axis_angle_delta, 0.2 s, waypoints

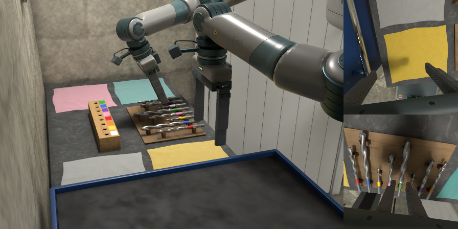R 636 -121 880, -36 -10 -93, 25 -97 0, 27. L 531 263 954, 0 0 -100, 25 -97 0, 128. Camera 656 1120 1378, -4 -91 -41, -100 4 -1

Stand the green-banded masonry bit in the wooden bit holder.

right position: 0.0 -0.2 -2.7; rotation: 0.74 -0.13 -0.66 0.2
left position: 0.0 0.0 0.0
